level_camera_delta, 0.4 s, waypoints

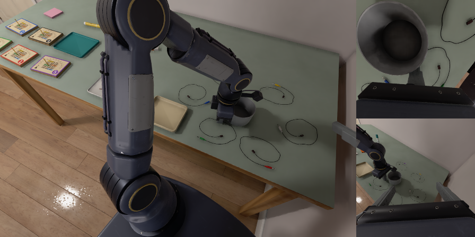R 377 315 207, -6 50 86, 93 -29 24, 110. L 153 590 379, 0 100 0, -17 0 -99, 0. Camera 603, 0 84 55, 100 0 0

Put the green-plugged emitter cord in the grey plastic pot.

R500500500500500500500 L495443491501497497501
